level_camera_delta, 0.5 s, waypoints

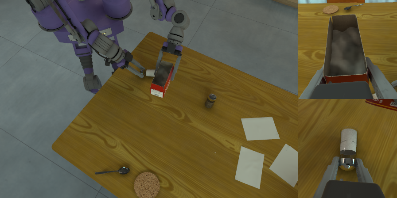R -53 837 608, 67 74 -9, -14 0 -99, 33. L 51 747 522, -29 60 -75, -93 0 36, 65. Camera 1608, -2 88 48, 100 2 0

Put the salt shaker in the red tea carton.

R499469500504505499494 L500500500500500500494
